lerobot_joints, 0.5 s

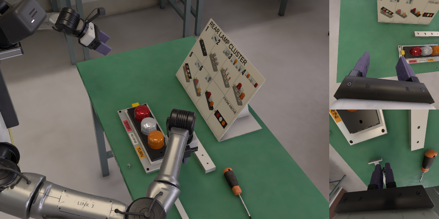R joints 74 37 -71 92 -102 99 -30, 571 -201 934, 0 0 -100, 99 -13 0, 10. L joints 56 72 -42 129 -117 72 39, 500 329 1061, 70 -17 -69, -23 -97 0, 66. Torso joints 278. Base. Camera 169 -932 1979, 30 65 -70, 91 -41 1
{"right_j1.pos": 74.4, "right_j2.pos": 37.0, "right_j3.pos": -71.3, "right_j4.pos": 92.1, "right_j5.pos": -102.4, "right_j6.pos": 99.5, "right_j7.pos": -30.4, "right_grip.pos": 10, "left_j1.pos": 55.8, "left_j2.pos": 72.0, "left_j3.pos": -41.7, "left_j4.pos": 128.6, "left_j5.pos": -117.0, "left_j6.pos": 71.6, "left_j7.pos": 39.3, "left_grip.pos": 70, "t1.pos": 277.6, "forward.pos": 0.0, "left.pos": 0.0, "turn_left.pos": 0.0}

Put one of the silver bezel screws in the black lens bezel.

{"right_j1.pos": 75.9, "right_j2.pos": 22.2, "right_j3.pos": -73.7, "right_j4.pos": 88.0, "right_j5.pos": -103.8, "right_j6.pos": 100.4, "right_j7.pos": -22.0, "right_grip.pos": 6, "left_j1.pos": 55.8, "left_j2.pos": 72.0, "left_j3.pos": -41.7, "left_j4.pos": 128.6, "left_j5.pos": -117.0, "left_j6.pos": 71.5, "left_j7.pos": 39.3, "left_grip.pos": 70, "t1.pos": 277.6, "forward.pos": 0.0, "left.pos": -0.1, "turn_left.pos": 0.0}
